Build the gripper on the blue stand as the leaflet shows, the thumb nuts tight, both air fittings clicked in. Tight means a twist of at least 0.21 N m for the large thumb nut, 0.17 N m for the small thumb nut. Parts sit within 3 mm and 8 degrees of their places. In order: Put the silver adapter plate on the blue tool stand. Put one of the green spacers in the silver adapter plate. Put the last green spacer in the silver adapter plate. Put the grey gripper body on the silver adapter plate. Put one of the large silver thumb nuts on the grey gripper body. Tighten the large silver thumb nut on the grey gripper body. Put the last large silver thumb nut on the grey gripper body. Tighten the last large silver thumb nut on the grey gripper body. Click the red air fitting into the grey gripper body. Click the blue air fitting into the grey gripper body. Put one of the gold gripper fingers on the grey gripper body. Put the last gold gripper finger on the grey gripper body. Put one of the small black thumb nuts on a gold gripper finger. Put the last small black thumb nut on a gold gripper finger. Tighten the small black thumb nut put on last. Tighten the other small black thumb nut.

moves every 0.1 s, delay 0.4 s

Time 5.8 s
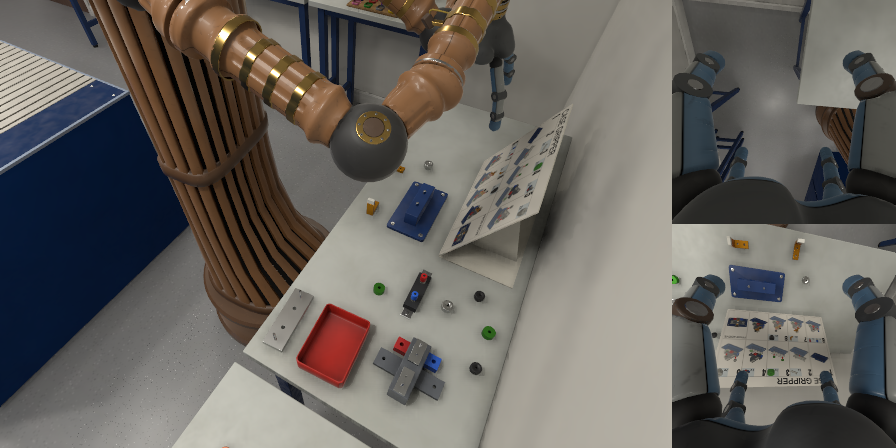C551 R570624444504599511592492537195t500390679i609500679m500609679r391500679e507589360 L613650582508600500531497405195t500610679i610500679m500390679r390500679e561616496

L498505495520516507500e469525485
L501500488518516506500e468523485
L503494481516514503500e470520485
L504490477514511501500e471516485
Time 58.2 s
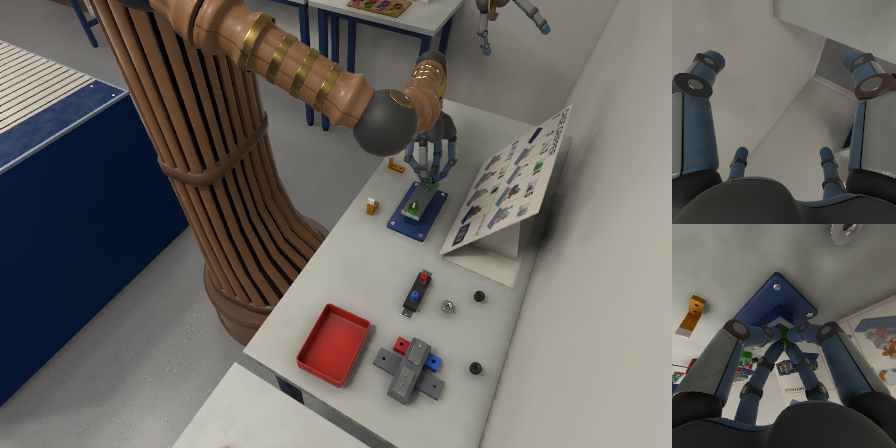C551 R563691447509590457585470456019t500480676i520501676m500518676r482500676e516600385 L626623538568570521438570465195t500610679i610500679m500390679r390500679e537581619

Rt500496501
Rt500496502
hold
hold
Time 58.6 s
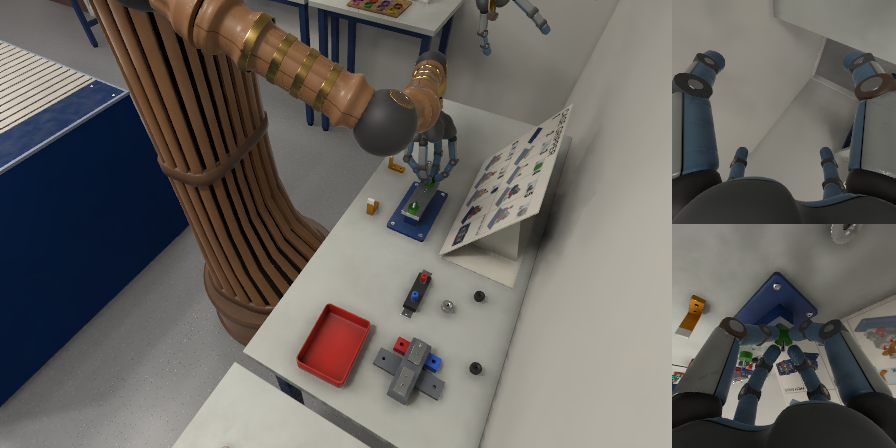C551 R563691447509590457585470456026t500477676i523501676m500522676r478500676e516600385 L626623538568570521438570465195t500610679i610500679m500390679r390500679e537581619

hold
R498494500t500496502e503495501
R498483500e504490499
R498474496502500500500t500499501i501500501m500501501r497500501e501488490
R496472489506500501500i503500502m500504502r496500502e495489477
R495478481510500503500i504499502m500505503r495500502
R495488475514501504500t500499500i504499501
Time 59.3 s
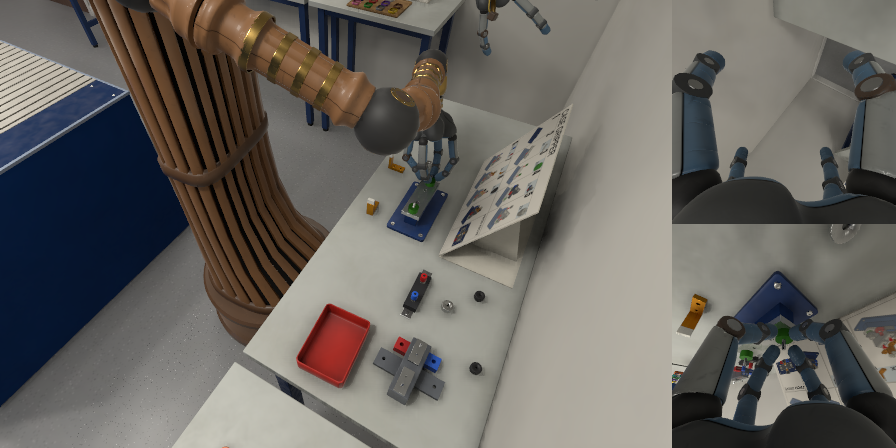C551 R563688447510590457585470456030t500472678i523501676m500522676r478500676e517598385 L626623538568570521438570465195t500610679i610500679m500390679r390500679e537581619

R495496473517501504500t500499501m500503502r497500501
R495499473518500504500
R494500474517500504500m500501500e467508461
R494500475515501504500m500501500e468507466
